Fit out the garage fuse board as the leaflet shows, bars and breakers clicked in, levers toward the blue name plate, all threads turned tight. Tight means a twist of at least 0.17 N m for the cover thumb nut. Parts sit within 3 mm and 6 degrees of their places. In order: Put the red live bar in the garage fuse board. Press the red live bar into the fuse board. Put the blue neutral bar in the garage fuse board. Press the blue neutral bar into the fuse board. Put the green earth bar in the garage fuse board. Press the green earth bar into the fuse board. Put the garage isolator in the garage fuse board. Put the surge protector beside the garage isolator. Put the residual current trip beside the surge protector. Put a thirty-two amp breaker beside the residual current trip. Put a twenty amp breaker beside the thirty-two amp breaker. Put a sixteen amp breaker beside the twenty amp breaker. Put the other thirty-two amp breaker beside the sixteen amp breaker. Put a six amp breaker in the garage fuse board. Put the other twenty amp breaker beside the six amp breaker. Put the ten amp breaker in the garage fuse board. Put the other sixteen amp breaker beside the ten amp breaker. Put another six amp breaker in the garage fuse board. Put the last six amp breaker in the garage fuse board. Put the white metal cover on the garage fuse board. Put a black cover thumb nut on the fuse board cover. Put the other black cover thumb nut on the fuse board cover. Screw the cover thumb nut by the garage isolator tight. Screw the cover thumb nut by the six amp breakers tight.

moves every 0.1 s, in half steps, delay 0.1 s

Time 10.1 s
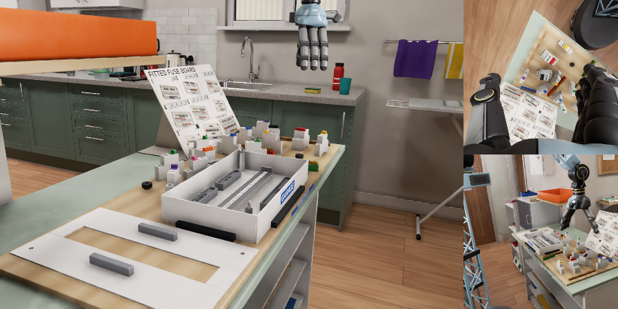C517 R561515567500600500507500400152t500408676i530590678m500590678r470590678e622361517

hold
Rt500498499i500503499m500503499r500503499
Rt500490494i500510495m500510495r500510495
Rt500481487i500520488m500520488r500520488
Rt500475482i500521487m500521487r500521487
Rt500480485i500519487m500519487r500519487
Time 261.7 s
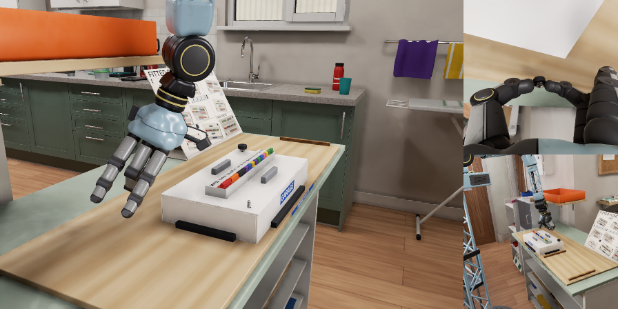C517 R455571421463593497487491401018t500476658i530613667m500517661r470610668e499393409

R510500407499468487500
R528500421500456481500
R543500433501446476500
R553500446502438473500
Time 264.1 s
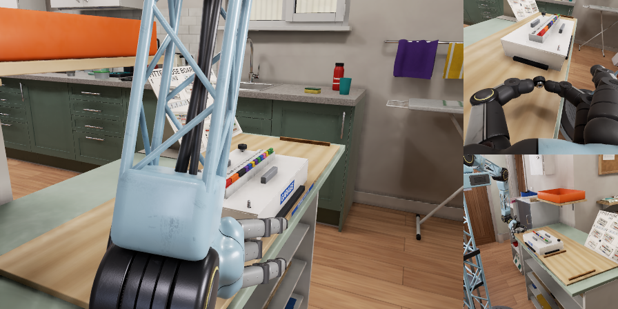C517 R497575378509533594600499491017t500476658i530601673m500517660r470600674e516444346

R502528499506496506500
R501518502502498503500i500501499m500495498r500502499
Rt500502499i500504498m500496498r500505497
Ri500506497r500507496
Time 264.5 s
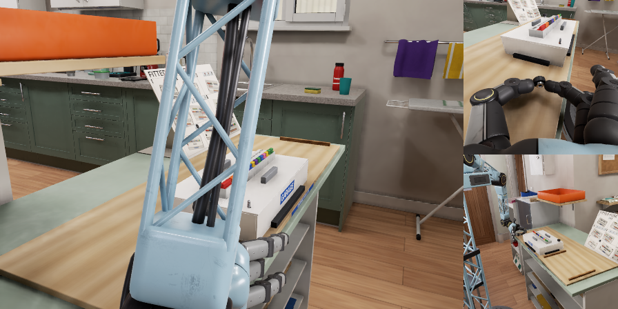C517 R497579378507531595600502492017t500476658i530602673m500517661r470602673e519450345

Ri500507496r500507496
hold
hold
hold
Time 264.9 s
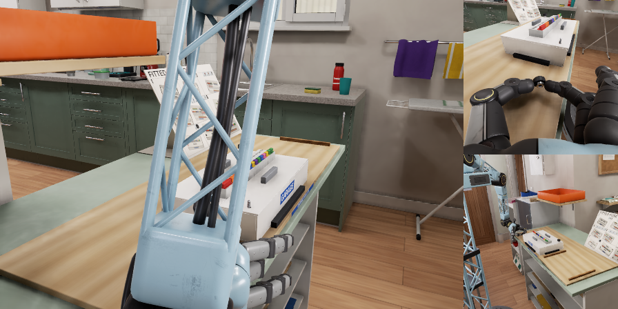C517 R497579378507531595600502493018t500476658i530610668m500517661r470610668e519450345

Ri500502499r500502499
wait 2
R500506500
R500510500
R502514499
R500514500
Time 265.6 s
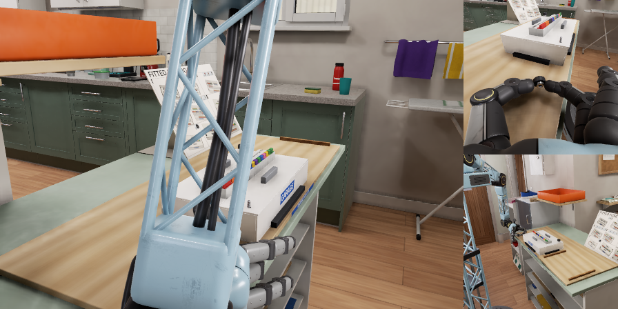C517 R497581377507531595600502492018t500476658i530611668m500517661r470611668e520452345

R501512502
R501508502
hold
hold
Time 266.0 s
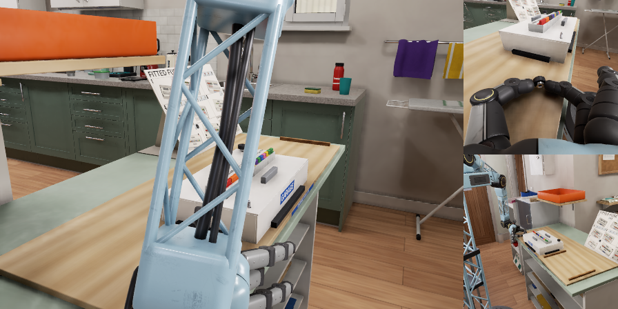C517 R497583378507531595600502492018t500476658i530611668m500517661r470610668e521454345

hold
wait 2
R500502500
hold
R500502500
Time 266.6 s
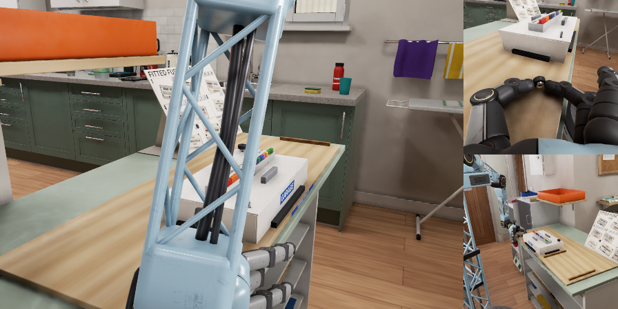C517 R497583377507531595600502492018t500476658i530611668m500517661r470610668e521454345

hold
hold
Rt500501500m500498499
Rt500501500m500500501
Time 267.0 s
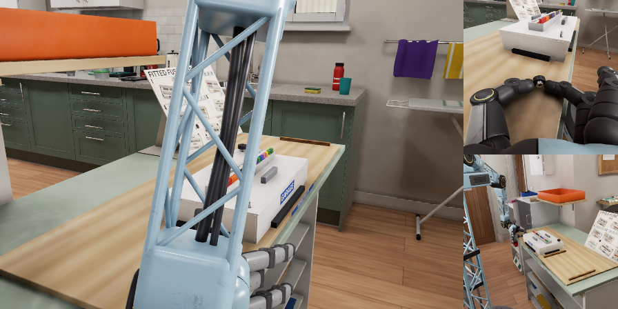C517 R497583377507531595600502493017t500476658i530611668m500516660r470610668e521454345

Rt500499500m500501500
hold
Rt500498500i500501499m500502500r500501499
Rt500495500i500507495m500507500r500507495
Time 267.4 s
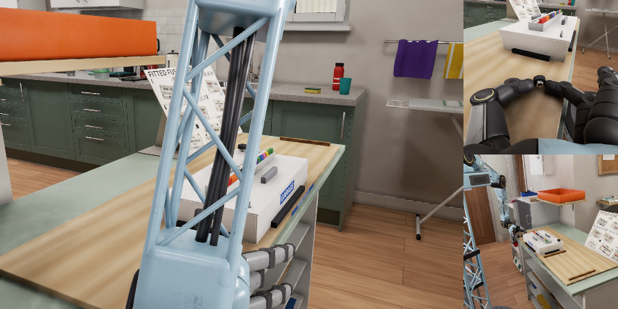C517 R497583377507531595600502493019t500475658i530611668m500517661r470610668e521454345

Rt500492500i500510492m500510499r500510492
Rt500491501i500510492m500511499r500510492
Rt500494501i500507494m500508500r500507494
Rt500498500i500505496r500505496
